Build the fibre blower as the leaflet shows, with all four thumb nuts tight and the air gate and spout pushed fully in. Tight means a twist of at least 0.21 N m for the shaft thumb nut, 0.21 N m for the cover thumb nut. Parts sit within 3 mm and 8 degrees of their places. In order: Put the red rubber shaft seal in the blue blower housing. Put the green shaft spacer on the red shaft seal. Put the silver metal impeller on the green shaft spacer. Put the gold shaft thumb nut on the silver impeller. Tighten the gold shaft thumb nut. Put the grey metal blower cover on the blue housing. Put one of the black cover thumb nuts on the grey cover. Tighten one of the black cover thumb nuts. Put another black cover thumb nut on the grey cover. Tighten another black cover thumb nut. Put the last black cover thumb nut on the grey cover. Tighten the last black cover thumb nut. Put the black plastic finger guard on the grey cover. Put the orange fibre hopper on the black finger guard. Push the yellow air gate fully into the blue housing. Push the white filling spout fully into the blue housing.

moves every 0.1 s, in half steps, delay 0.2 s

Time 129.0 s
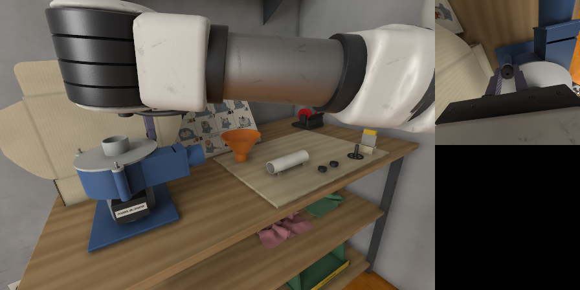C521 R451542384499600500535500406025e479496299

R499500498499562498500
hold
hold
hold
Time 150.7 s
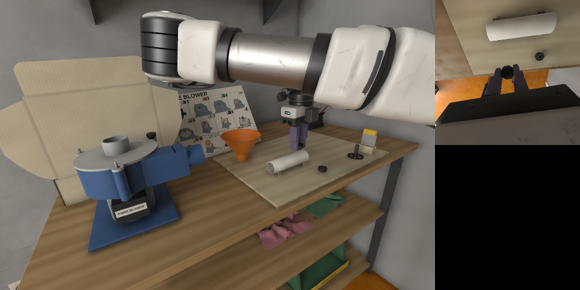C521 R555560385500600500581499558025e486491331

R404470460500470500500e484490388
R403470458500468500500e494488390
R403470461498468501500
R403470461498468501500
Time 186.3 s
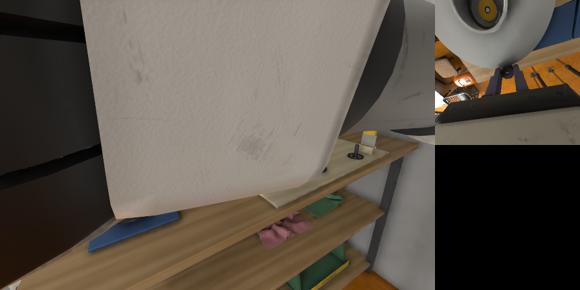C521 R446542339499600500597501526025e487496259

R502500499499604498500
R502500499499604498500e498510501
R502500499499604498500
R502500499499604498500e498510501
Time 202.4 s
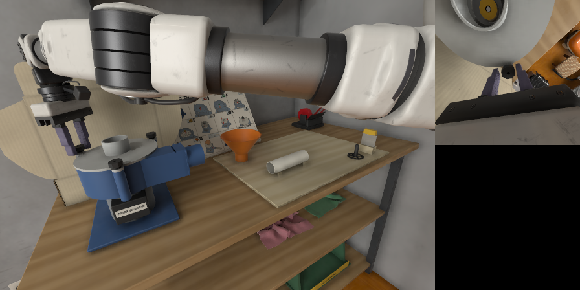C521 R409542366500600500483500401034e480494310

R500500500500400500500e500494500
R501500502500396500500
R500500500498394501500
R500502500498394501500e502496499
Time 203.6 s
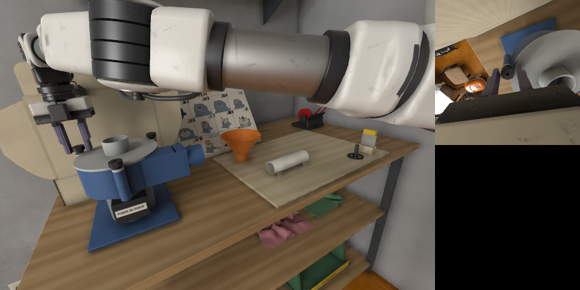C521 R410542365500600500590500543034e481493310

R500500500500396500500e501496502
R500500500500396500500
R500500500500396500500
R500500500500396500500e499494503
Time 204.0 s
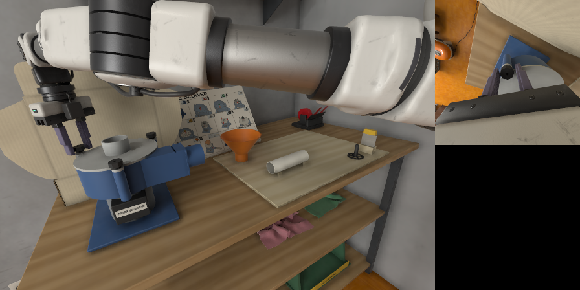C521 R410542365500600500534500594034e481491310

R500502500497394499500
R502500499500394500500
R502500499500396500500e500494496
R499500498500396500500
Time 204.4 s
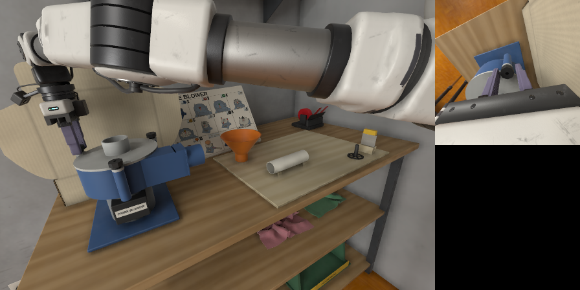C521 R410542365500600500457500590034e481490310

R501500502498396501500
R500500500498402501500e503494501
R500498500500438500500
hold
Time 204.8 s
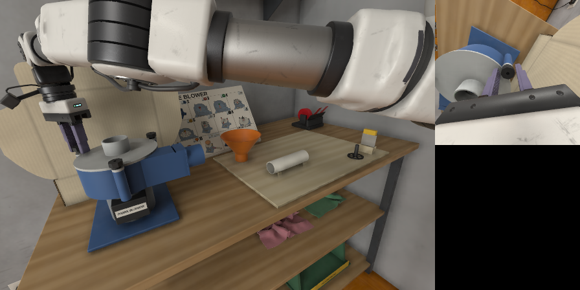C521 R410542365500600500406500535034e481490310

hold
R500502500500500500466
hold
hold
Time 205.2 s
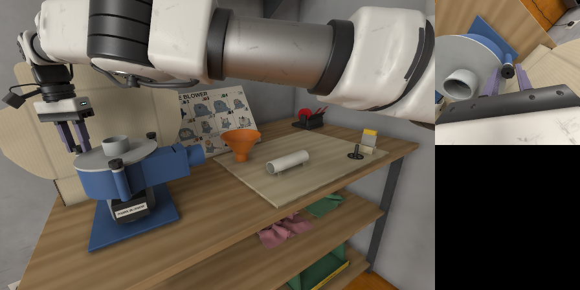C521 R410541365500600500401500517034e481489310

hold
hold
hold
R502500499500508500500
R502500499500544500500
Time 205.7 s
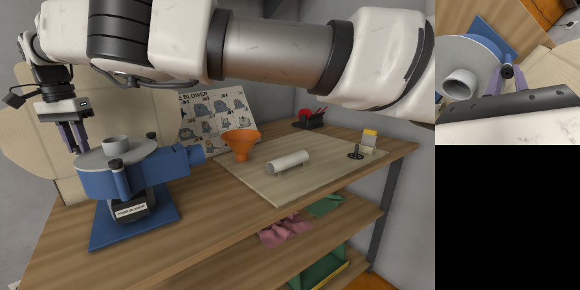C521 R410541365500600500401500517025e481489310

R502500499500584500500
R502500499500602500500e499500498
R502500499501606497500
R503500501501606497500
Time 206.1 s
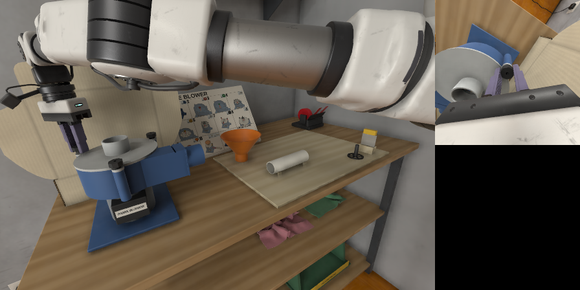C521 R410541365500600500411500546025e481490309

R503500501502606499500
R503500501502606499500e499500498
R502500499500604500500
R503500501500604500500
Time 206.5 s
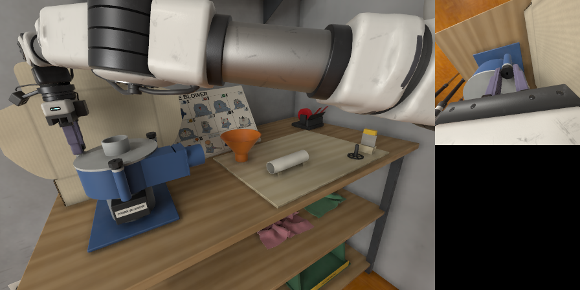C521 R410542365500600500471500596025e481491309

R503500501501604497500
R503500501501606497500e500502504
R501500502502606499500
R503500501502604499500
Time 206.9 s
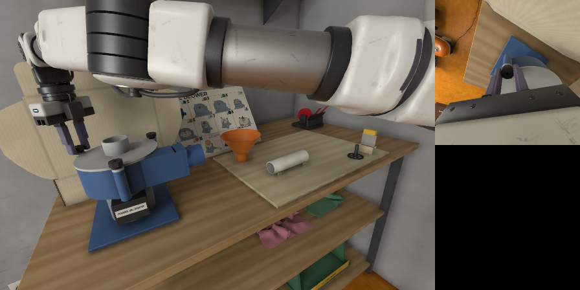C521 R410542365500600500546500589025e480492309

R503500501502604499500e498502501
R503500501501606497500
R503500501501606497500
R503500501501604497500e499500503
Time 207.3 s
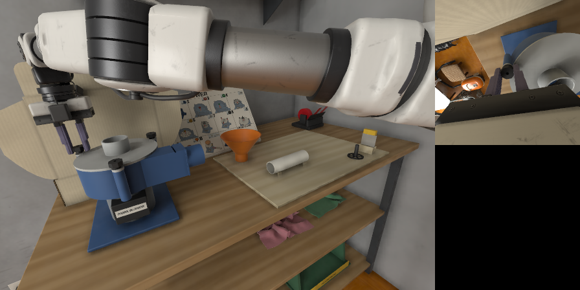C521 R410542365499600500595501530025e480492309

R503500501501604497500
R503500501501606497500
R503500501501606497500
R503500501501604497500e503500501
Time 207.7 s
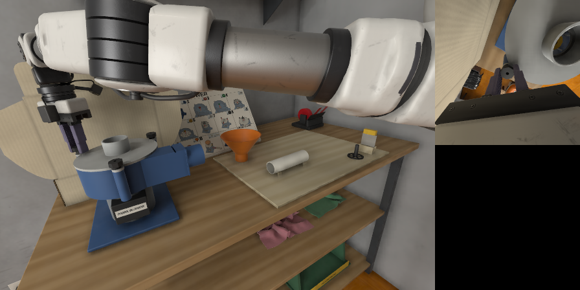C521 R410542365499600500588501453025e480493309

R503500501501604497500
R503500501501604497500
R503500501501598497500
R503500501499562498500
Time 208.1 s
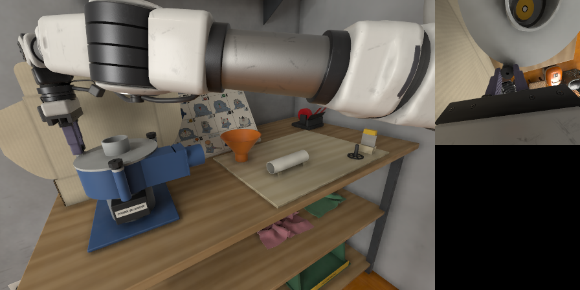C521 R409542365499600500529500404025e480493309

R503500501499522498500
hold
hold
R503500501499500498510
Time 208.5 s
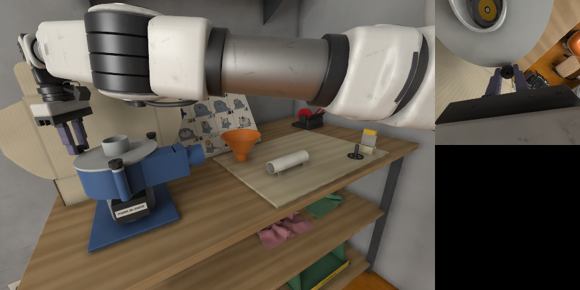C521 R409542365499600500483500401025e480494309

R503500501499500498509
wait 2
R502500499
hold
R500500500500476500500e502492499
